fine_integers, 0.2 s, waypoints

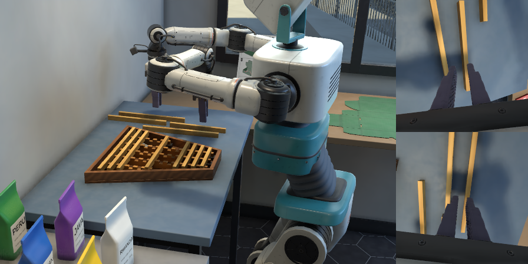R 594 -192 922, 0 0 -100, 14 -99 0, 16. L 391 -157 919, 8 -33 -94, 21 -92 34, 22. Base. Camera -285 1523 1617, 35 -85 -39, -92 -39 2
59360,-19234,92211,-31310,-2256,0,1587,39078,-15693,91864,27826,3212,558,2188,0,0,0

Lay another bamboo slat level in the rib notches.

59665,-20399,91011,-31253,-2938,1,1587,39523,-16925,90961,27816,2354,417,2188,2,12,4
